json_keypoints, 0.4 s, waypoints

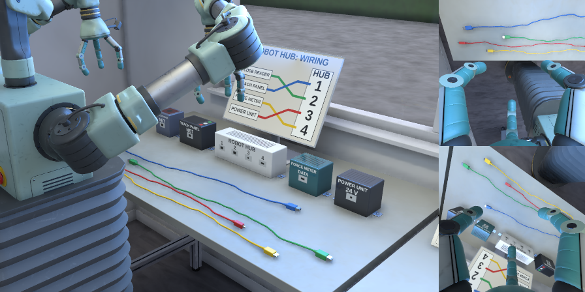R 486 -161 342, -1 -16 -99, -3 99 -16, 103, tips 0 -63 147, 50 29 147, -50 29 147. L 407 304 356, 7 -12 -99, 53 -84 14, 102, tips 0 63 147, 49 -29 147, -49 -29 147. Base. Camera -387 -1049 692, 65 67 -37, 72 -70 0
{"right": {"points": [486.2, -142.8, 460.8, 487.2, -222.3, 351.9, 484.0, -100.6, 332.7], "thumb": [0.0, -63.0, 146.8], "index": [50.2, 29.0, 146.9], "middle": [-50.1, 29.0, 146.9]}, "left": {"points": [398.2, 318.4, 475.0, 439.1, 252.6, 365.1, 374.9, 354.7, 347.5], "thumb": [0.0, 62.7, 147.0], "index": [49.2, -28.7, 146.9], "middle": [-49.3, -28.8, 146.9]}, "base": [0.0, 0.0, 0.000]}

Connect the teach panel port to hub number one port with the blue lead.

{"right": {"points": [522.7, -153.0, 425.9, 525.9, -233.2, 324.2, 521.9, -139.3, 297.0], "thumb": [0.0, -50.1, 146.7], "index": [40.0, 23.4, 146.8], "middle": [-40.0, 23.4, 146.8]}, "left": {"points": [412.7, 349.4, 439.7, 479.5, 308.6, 336.7, 399.4, 356.8, 311.2], "thumb": [0.0, 49.8, 147.0], "index": [39.2, -23.1, 146.9], "middle": [-39.5, -23.1, 146.9]}, "base": [0.0, 0.1, 0.000]}
